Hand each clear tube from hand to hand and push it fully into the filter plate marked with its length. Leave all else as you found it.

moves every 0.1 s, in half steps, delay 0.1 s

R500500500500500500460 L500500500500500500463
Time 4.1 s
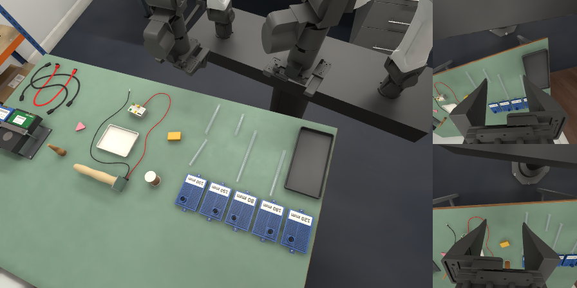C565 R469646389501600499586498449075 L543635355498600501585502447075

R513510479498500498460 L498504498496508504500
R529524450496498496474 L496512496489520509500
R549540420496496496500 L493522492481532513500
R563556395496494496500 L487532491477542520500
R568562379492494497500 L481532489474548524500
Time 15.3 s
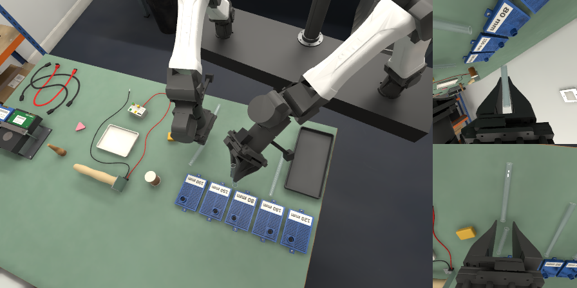C565 R476673347503600497592496462033 L495657291433552447545473415013

L498546416562470500500
L501558428560472496500
L509576453556478492500
L515592483547484487500
L523598510539492483500
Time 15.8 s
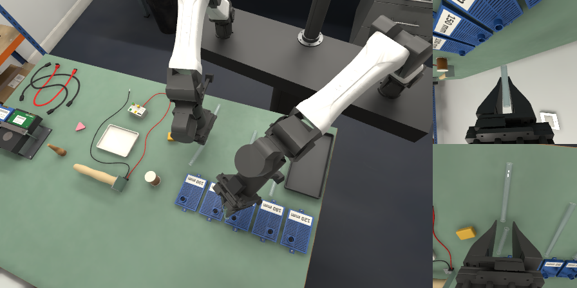C565 R476673347503600497592496462033 L491657270438561450561497421013

L524598526
L522586529525498484500
hold
L515554517
L513548515512500493500
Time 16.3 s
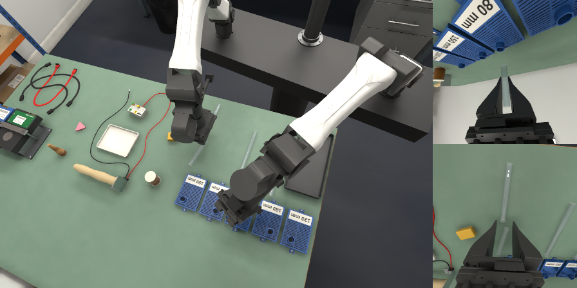C565 R476673347503600497592496462033 L492666270444570456564504423013

L513550513
L513550513509500491500
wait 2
L517560521513506487500
L522570529515510485500
L524576530515512483500
L524582530515512483500
L524582526515508483500
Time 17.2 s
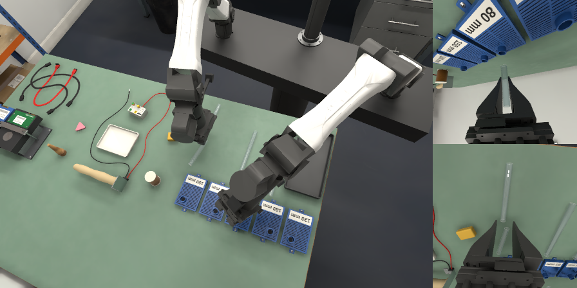C565 R476673347503600497592496462033 L493668271444572459563504422013

L524584524515506483500
L524584524515506483500
L524582522
L517582517511502487500
L511580509507500491500
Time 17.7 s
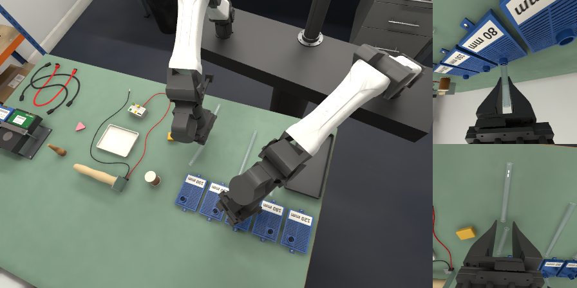C565 R476673347503600497592496462033 L494673272446575462562504421013

L511576509
L511570509508498493500
L513550511502498500500
L519534513496498506500
L528540522496498506500
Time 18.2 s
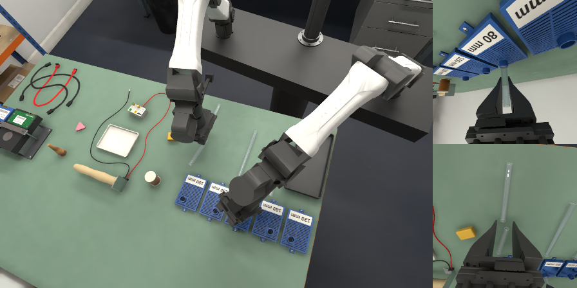C565 R476673347503600497592496462033 L494674272445574461562504421013

L540556531502498500500
L555592544513498485500
L572628555524498470500
L591658568533498458500
L612692584542498447500
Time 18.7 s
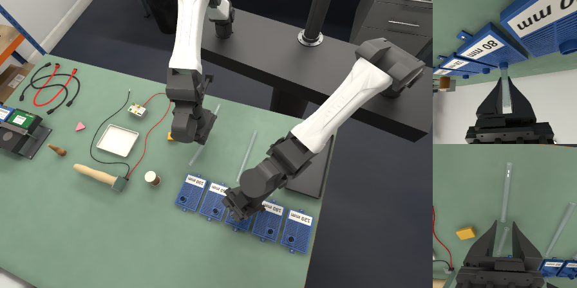C565 R476673347503600497592496462033 L495676272440567456561504421013

L633724603552498436500
L653750618557498428500
L657752619559498428500
L653742618557498430500
L631718601550498438500
L608688585542498447500
L587656568535498457500
L566626554528498468500
L549592539520498477500
L532558524513498485500
L515522511506498494500
L500486498498500504500
L485446485491500513500
L476422478487500519500
L485450485491500513500
L498488494498500504500
L500496498
L500498498500500502500
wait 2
R496508500498506500500 L500496498498500502525
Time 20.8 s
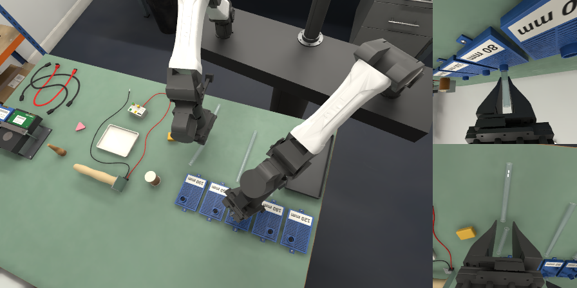C565 R476673347503600497592496462033 L494677272439566456562504421013

R494530504502506496500
R497548508504506496500
R497564510506506494500
R499572512
R499574512508506493500
